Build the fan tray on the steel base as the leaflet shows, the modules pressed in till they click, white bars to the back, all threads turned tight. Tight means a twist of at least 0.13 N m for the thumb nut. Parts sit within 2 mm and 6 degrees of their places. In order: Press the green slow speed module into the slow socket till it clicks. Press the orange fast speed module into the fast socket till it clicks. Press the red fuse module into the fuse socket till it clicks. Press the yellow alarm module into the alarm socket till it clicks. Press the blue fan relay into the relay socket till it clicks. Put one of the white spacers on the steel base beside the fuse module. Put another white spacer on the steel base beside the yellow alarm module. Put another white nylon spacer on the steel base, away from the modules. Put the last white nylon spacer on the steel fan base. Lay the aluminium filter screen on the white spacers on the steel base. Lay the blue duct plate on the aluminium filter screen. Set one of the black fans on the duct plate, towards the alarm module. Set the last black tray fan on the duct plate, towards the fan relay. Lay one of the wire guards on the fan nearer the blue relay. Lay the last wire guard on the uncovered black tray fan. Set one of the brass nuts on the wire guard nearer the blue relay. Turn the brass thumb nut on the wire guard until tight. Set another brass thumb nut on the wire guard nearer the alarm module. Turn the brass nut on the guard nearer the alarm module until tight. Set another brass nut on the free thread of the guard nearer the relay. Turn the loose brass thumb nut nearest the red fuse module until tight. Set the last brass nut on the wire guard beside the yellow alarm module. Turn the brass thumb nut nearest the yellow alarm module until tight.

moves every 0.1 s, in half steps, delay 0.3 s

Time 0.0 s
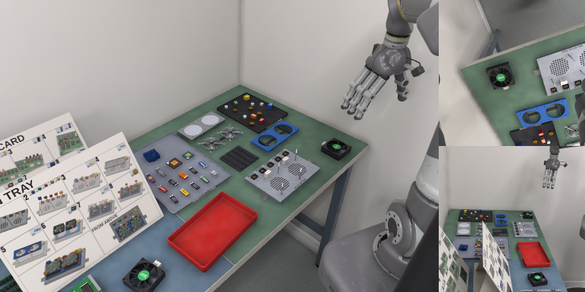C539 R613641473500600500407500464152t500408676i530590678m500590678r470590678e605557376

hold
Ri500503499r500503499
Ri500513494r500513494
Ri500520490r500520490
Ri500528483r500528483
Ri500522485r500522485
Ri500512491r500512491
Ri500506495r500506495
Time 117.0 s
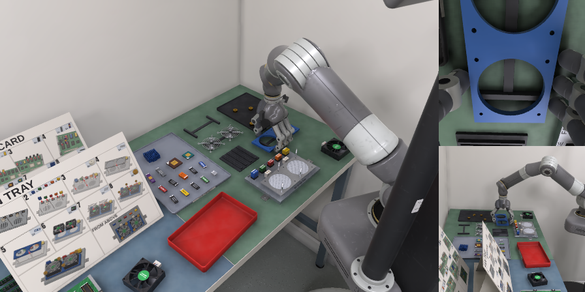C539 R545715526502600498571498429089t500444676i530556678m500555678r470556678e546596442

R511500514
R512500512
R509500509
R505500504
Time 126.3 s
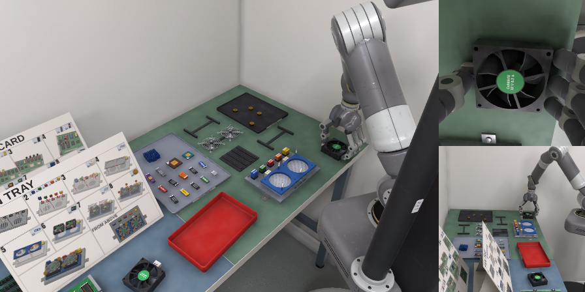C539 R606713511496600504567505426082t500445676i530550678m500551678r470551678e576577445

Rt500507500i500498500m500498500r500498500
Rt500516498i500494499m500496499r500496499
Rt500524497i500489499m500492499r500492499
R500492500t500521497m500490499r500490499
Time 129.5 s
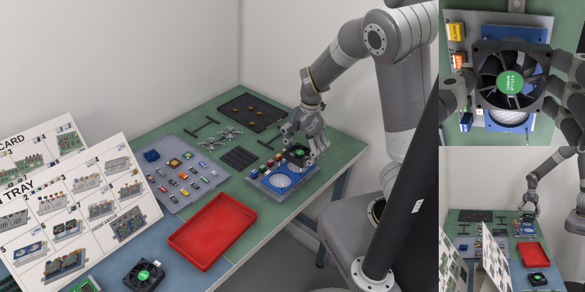C539 R565696483497600503570504429074t500449676i530547678m500546678r470546678e580562408

R500506500
hold
hold
hold
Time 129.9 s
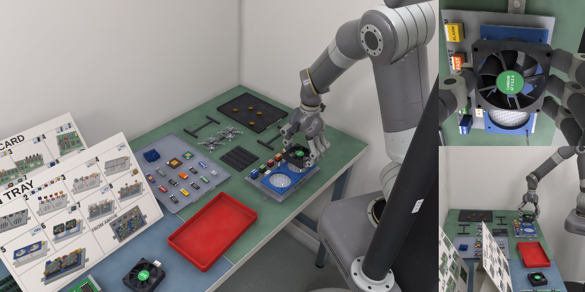C539 R565697483497600503570504429074t500449676i530547678m500546678r470546678e578562408

R500514500
R500530500t500516498i500491499m500491499r500491499
R500534500t500505500i500497500m500497500r500497500
R502530501t500499500i500501500m500501500r500501500
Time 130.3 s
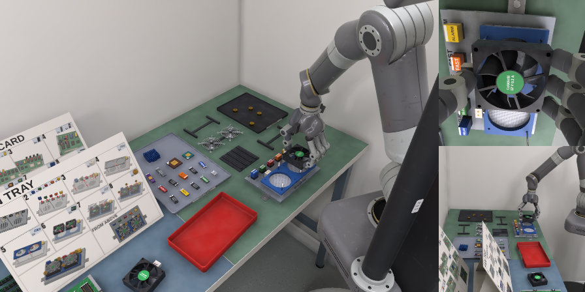C539 R565698483497600503570505429074t500449676i530547678m500546678r470546678e578562408

R500516500t500498500i500502500m500502500r500502500
R500504500t500497500i500503500m500503500r500503500
Rt500496500i500504500m500504500r500504500
R500496500t500496500i500506500m500506500r500506500
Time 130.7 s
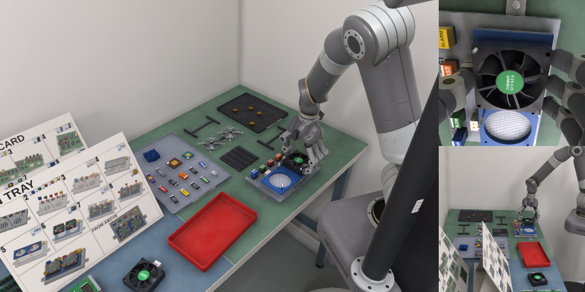C539 R565705483497600503570504429077t500447676i530548678m500548678r470547678e573565412

R496476498i500506500m500506500r500506500
R488454492500496500500
R462448473500484500500
R435456454499472497500
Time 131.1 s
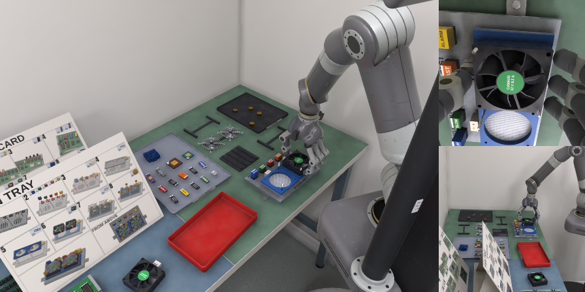C539 R565704483497600503570504429086t500443676i530553678m500553678r470552678e573565412

R415468440497464496500
R404480435496460498500
R402488432498460499500
R402492430498462499500
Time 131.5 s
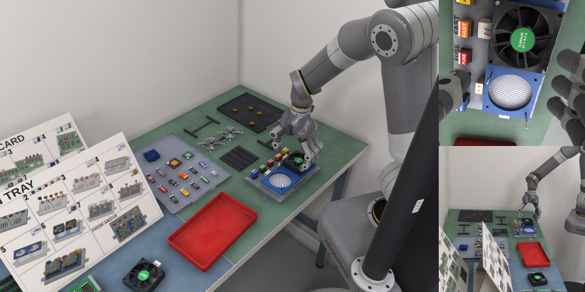C539 R554694476497600503580504440090t500442676i530555678m500555678r470555678e581561404

R405494429498462499500
R406498427498460499500
R406500427498460499500
R406502427498462499500
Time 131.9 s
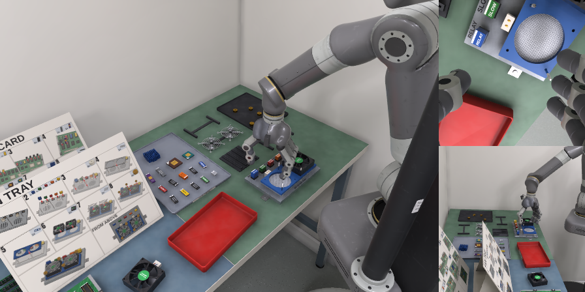C539 R532691460499600501595502467090t500442676i530556678m500555678r470555678e581561399

R407504425500462500500
R409504424500462500500
R410504423500462500500e454522470
R410506423498464499500e453526469
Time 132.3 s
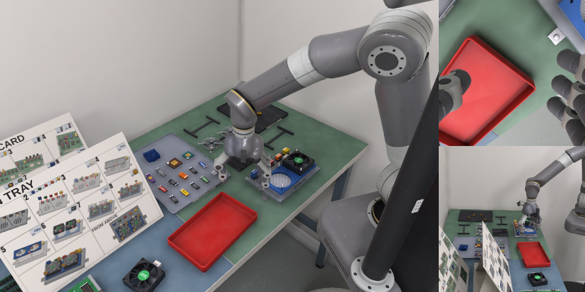C539 R513691446500600500600500494090t500442676i530556678m500555678r470555678e573563394

R411508421498464499500
R413510422500462500500
R416510421500462500500
R415510418500464500500
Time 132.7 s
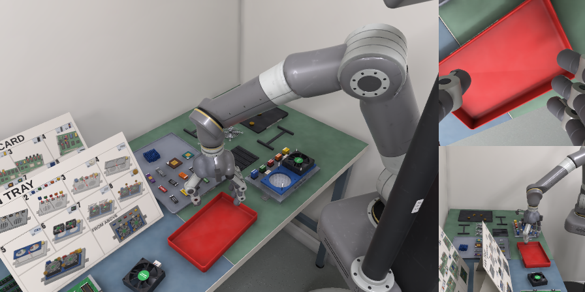C539 R490693426502600500596498527090t500442676i530556678m500555678r470555678e563568387

R416512416500464500500
R418514415500464500500
R418516415500464500500
R422518417502464501500
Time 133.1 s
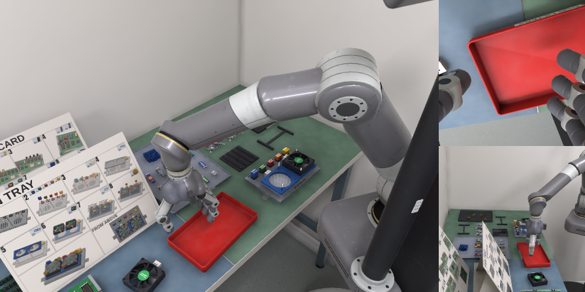C539 R473695411503600502586496550090t500442676i530556678m500555678r470555678e552576382

R430520423502466501500
R439520432499470502500
R455522450499480502500
R472522469499488502500
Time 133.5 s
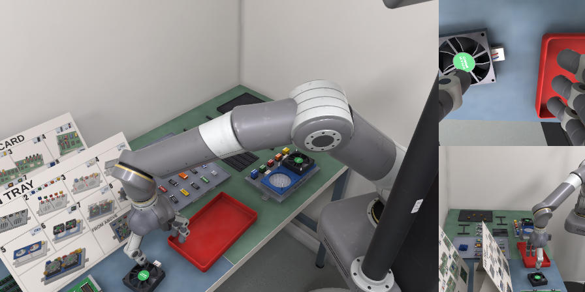C539 R453699389504600504566494575090t500442676i530556678m500555678r470555678e541587376

R487512485499494502500
hold
hold
hold
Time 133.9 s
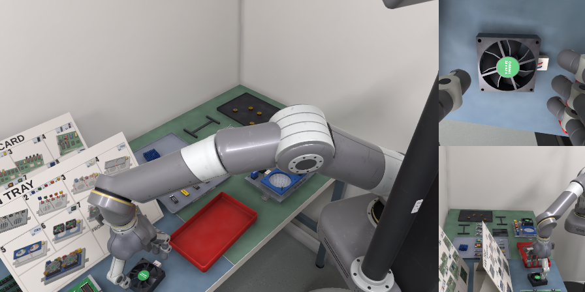C539 R444704379503600505555494583090t500442676i530556678m500555678r470555678e534597373

R502518501
R503536499
R502544501
R502538501t500505500i500496500m500496500r500496500
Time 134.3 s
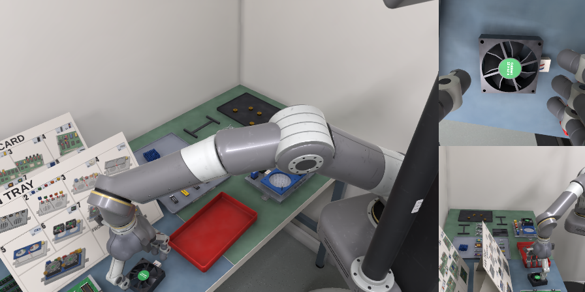C539 R444704379503600504555495584090t500442676i530556678m500555678r470555678e533597373

R502522501m500495500r500495500
R502510501t500505500i500495500
Rt500505500i500495500m500495500r500495500
Rt500505500i500495500m500495500r500495500
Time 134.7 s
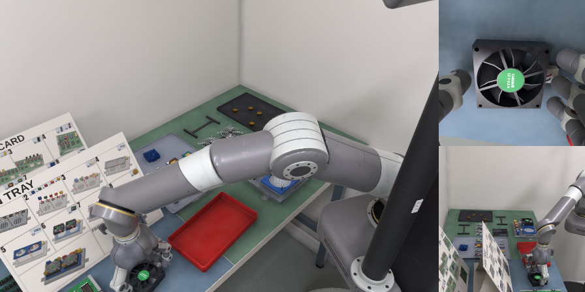C539 R444713379503600504555495584086t500444676i530554678m500554678r470554678e531601372

Rt500499500i500495500r500495500
Rt500499500i500495500m500495500r500500499
Ri500500499m500495500
Ri500501500m500495500r500501500
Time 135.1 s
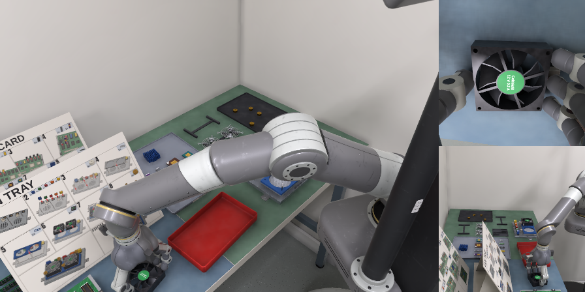C539 R444714379503600504555495584079t500447676i530549678m500550678r470549678e531601372

Rt500504500i500498500m500499500r500498500
Rt500512499i500493499m500495499r500494500
R501494498t500520498i500489499m500491499r500490499
R500484500t500521497i500489498m500489498r500489499
R505470504500498500500t500521497i500488499m500488499r500488499
R511462510500496500500
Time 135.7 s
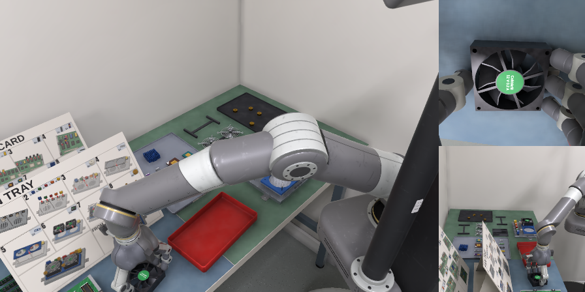C539 R444713379503600505555495583077t500447676i530547678m500547678r470547678e531601372

R524460520500492500500
R537462530500486500500t500521497
R550462543500482500500
R561464553500478500500
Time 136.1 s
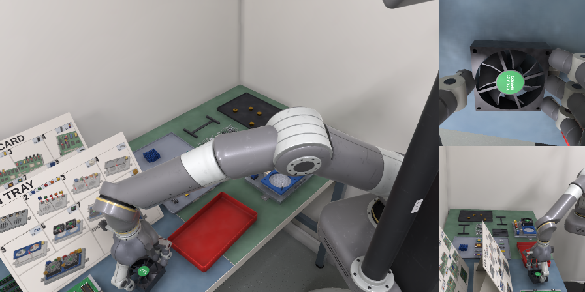C539 R445708380503600505553495584074t500449676i530546678m500546678r470546678e533597373

R570470559501474498500
R573474561501472498500
R576476564499470497500
R578478565499472497500e554454530
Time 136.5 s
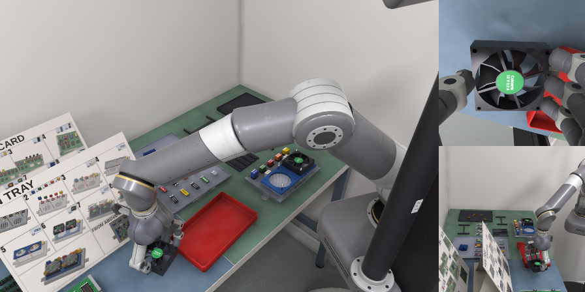C539 R456700389501600505541495591074t500449676i530546678m500546678r470546678e543585378

R577482567501472498500
R576484564501470498500
R577486567501472498500
R577486567501472498500
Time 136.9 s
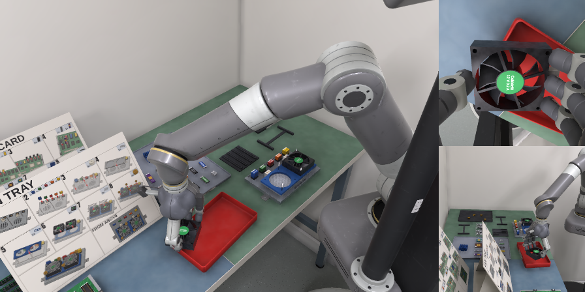C539 R473695404501600505520495598074t500449676i530546678m500546678r470546678e555573385

R578488565501470498500
R577490567500470500500
R579490568500472500500
R579492568501472498500
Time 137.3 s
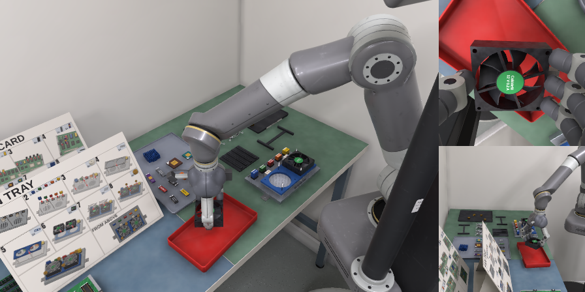C539 R490692418499600505497495600074t500449676i530546678m500546678r470546678e568565393

R577494567501472498500
R577496567501472498500
R577496567501470498500
R577496567501470498500
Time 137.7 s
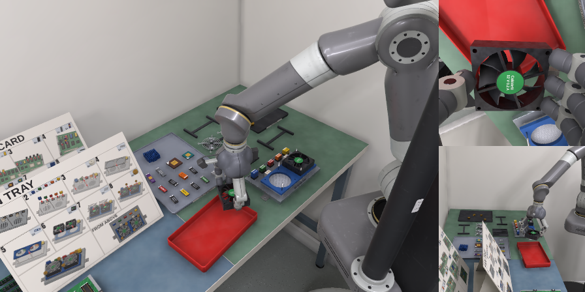C539 R508690433498600505474495596074t500449676i530546678m500546678r470546678e582560399

R577500567501470498500
R578502565501472498500
R574506563501474498500
R566510557501474498500
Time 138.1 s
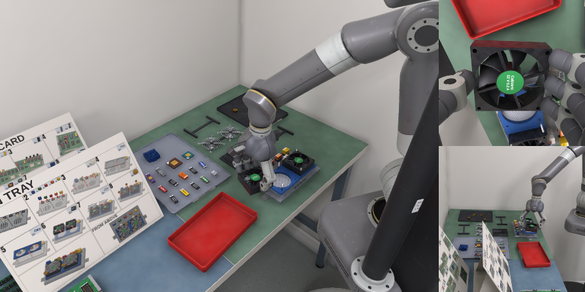C539 R525689448497600504453495588074t500449676i530546678m500546678r470546678e592558403

R550514543501480498500
R533516529500488500500
R516510514500494500500
hold
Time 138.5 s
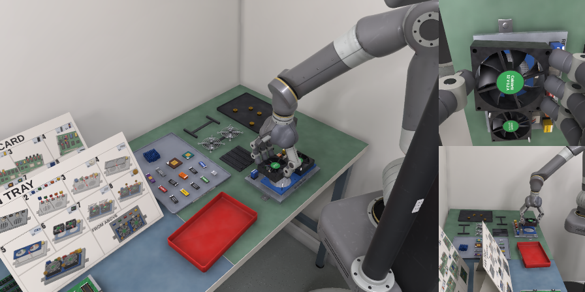C539 R542690462496600503435495576074t500449676i530546678m500546678r470546678e596558405

R500500500503500499500
hold
hold
R500508500
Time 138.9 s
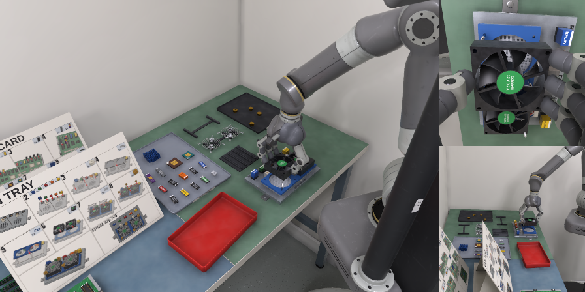C539 R546693466496600503430495572074t500449676i530546678m500546678r470546678e595558406

R500516500
R500516500
R500510500
R502506501
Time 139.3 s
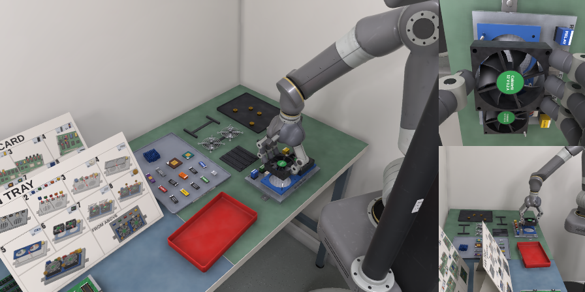C539 R546693466496600504430494572074t500449676i530546678m500546678r470546678e595558406

R500504500
R500504500
R500504500
R500506500
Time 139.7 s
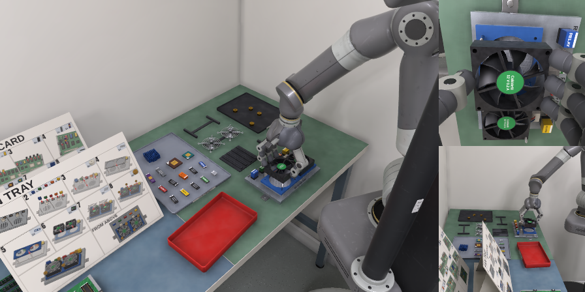C539 R546696466496600504430495572074t500449676i530546678m500546678r470546678e592558407

R500506500
hold
hold
hold
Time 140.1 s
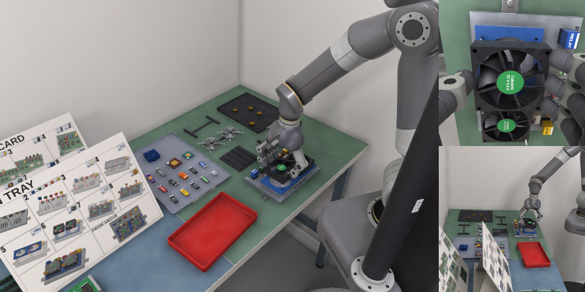C539 R546698466496600504430495572074t500449676i530546678m500546678r470546678e591559408

R500514500
R500530500t500516498i500491499m500491499r500491499e469508505
R500536500t500505500i500497500m500497500r500497500
R501530498t500499500i500501500m500501500r500501500
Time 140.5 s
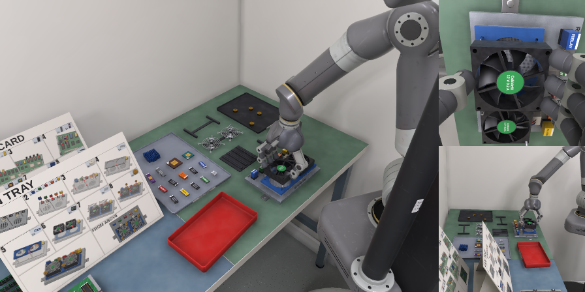C539 R546698466496600504430494572074t500449676i530546678m500546678r470546678e591559408

R503516499t500498500i500502500m500502500r500502500
Rt500497500i500503500m500504500r500503500
Rt500496500i500504500m500505500r500504500
R500500500t500495500i500506500m500508500r500506500
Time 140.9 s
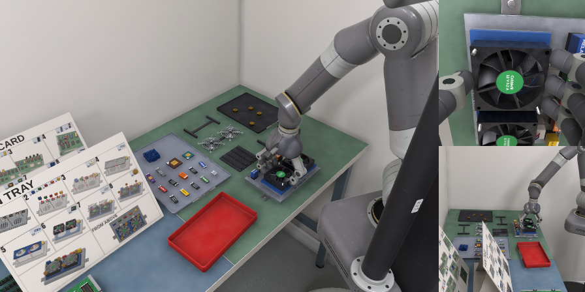C539 R546705466496600504430495572077t500447676i530547678m500547678r470547678e584561410

R500488500t500498500m500508500
R500472500
R500454500m500501500
R500444500m500499500
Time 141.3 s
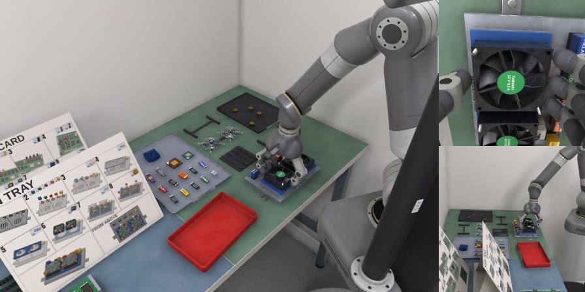C539 R546705466496600504430494572085t500443676i530551678m500551678r470551678e584561410

R500444500
R500452500
R500472500m500499500
hold
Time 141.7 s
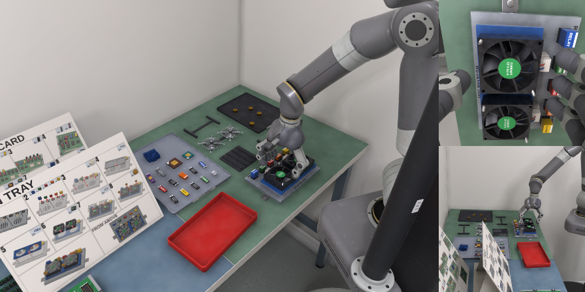C539 R546694466496600504430494572090t500443676i530554678m500556678r470554678e592558407

hold
hold
Ri500501500r500501500
Rt500495502i500511501m500505501r500510501
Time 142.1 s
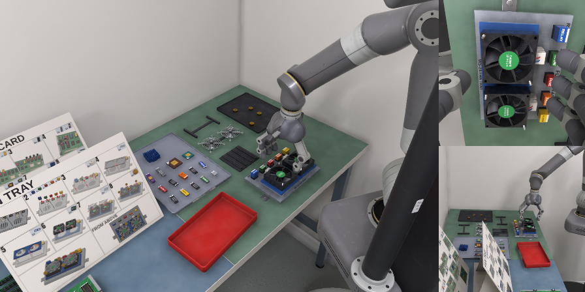C539 R546689466496600504430494572089t500443676i530554678m500555678r470554678e598557405

Rt500484503i500531499m500517502r500531499
Rt500475502i500550491m500528501r500550491
Rt500472499i500548486m500529499r500551484
Ri500536483m500519498r500540480
Rt500488497i500521486r500522485
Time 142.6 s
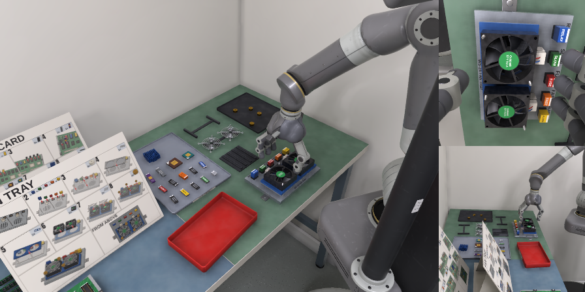C539 R546689466496600504430495572100t500437678i530567679m500561679r470566679e598558405

Rt500494498i500512490
Ri500507494
R499498502t500503500m500496500
R493490506t500512500m500488500
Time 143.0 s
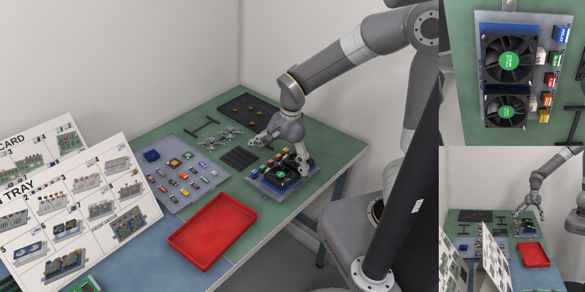C539 R546689466496600504430495572152t500411677i530618663m500590678r470621660e598558405

R488484512t500512500
R476486522t500510499m500490499
R468490531t500507499m500490499
R459496540498500499500t500507500m500489500
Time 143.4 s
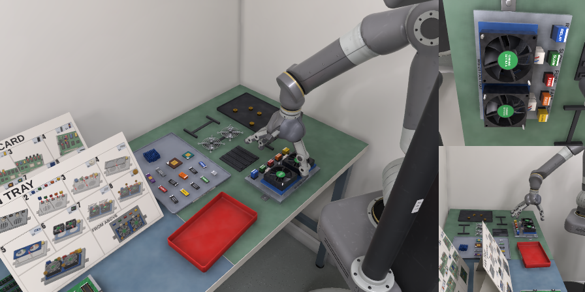C539 R546688467496600504430495572148t500413677i530625657m500585679r470624657e598558405

R454502547t500506500m500488500
R448506551t500507500m500488500
R448508551500500500500t500507500m500488500
R448510551t500508500m500489500
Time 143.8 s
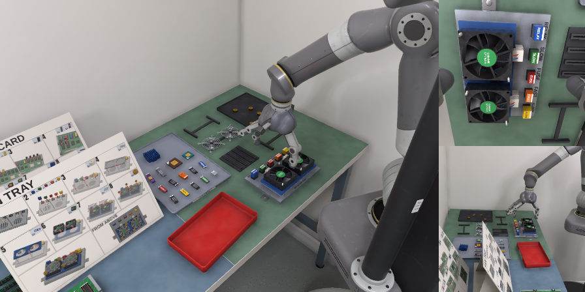C539 R539686473497600503430495572123t500424676i530625657m500570678r470624657e590559408

R448512551500500500500t500508500m500495500
R448512551t500509500m500496500e440532529
R448514551t500509500e444536529
R448516549500498500500t500502500m500499500e449538534
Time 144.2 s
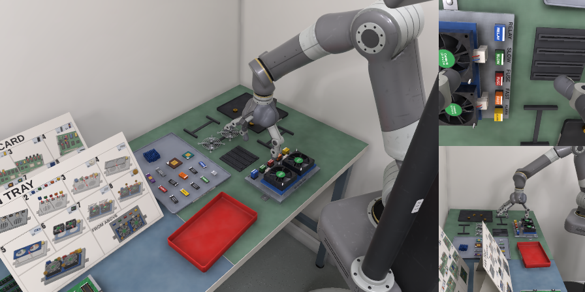C539 R527688485498600503430496572101t500432676i530625657m500556678r470624657e575564415

R450516550t500502500i500497502m500491500r500498502
R449516551i500500501m500499500r500501500
R450518550t500504499m500501500
R448520549500500500500t500505500
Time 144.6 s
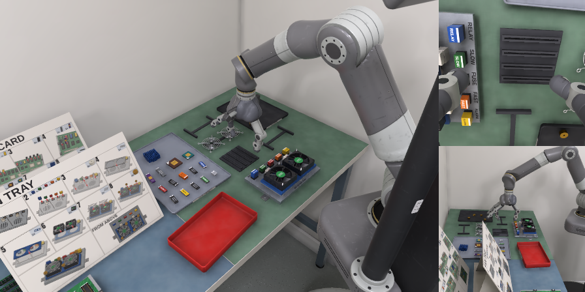C539 R515691496499600502430498571089t500440676i530625657m500553678r470624657e562573423

R448522549t500504500i500500501m500495500r500499501
R450524550i500501500m500501500r500499500
R453524549
R455524543r500501499
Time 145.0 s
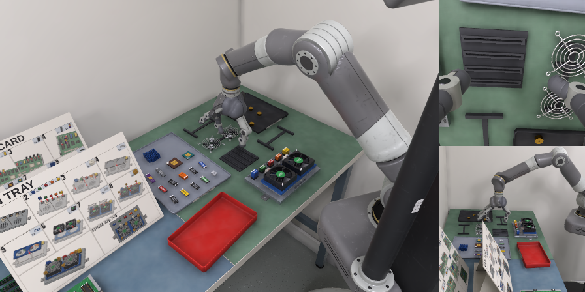C539 R505695506499600501430498571086t500442676i530624657m500551678r470625657e552583432

R460524539500498500500
R467522533
R474522528
R483520517
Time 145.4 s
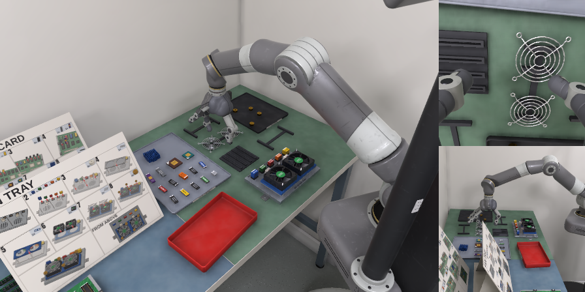C539 R493701518500600501430499571084t500445676i530624658m500552678r470624657e545596441

R491516509
R496510505
hold
hold
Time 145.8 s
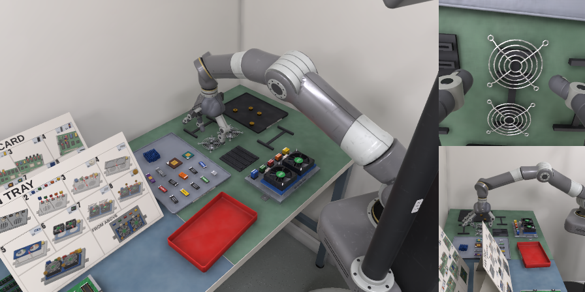C539 R487706524500600500429500570084t500445676i530623658m500552678r470625656e542606447

hold
R498516499500504500500
R497534501500508500500
R499540502500506500500
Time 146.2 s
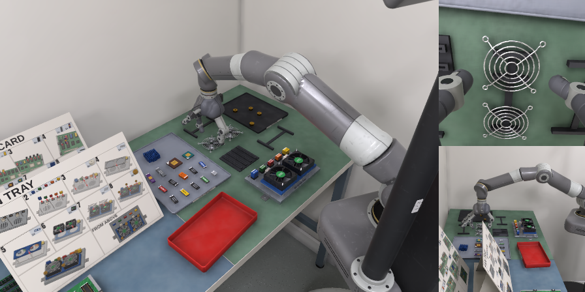C539 R486707525500600501429499571084t500445676i530623658m500552678r470625656e541607448

R502534501t500504500m500496500
R502522501t500505500m500495500
R500512500m500495500
Rt500505499m500495497
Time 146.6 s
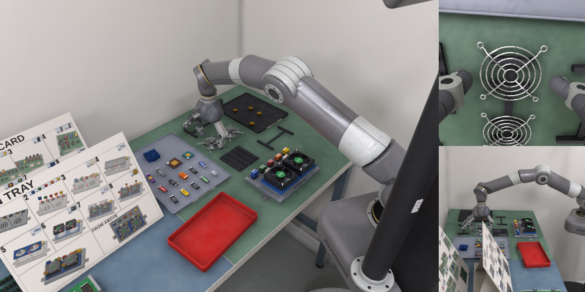C539 R486712525500600501432499573084t500445676i530623658m500552678r470625656e540610449

Rm500495496
Rt500505498m500494493
R500502500t500502500i500501499m500497500r500499501
Rt500505500i500499501m500494502r500496504
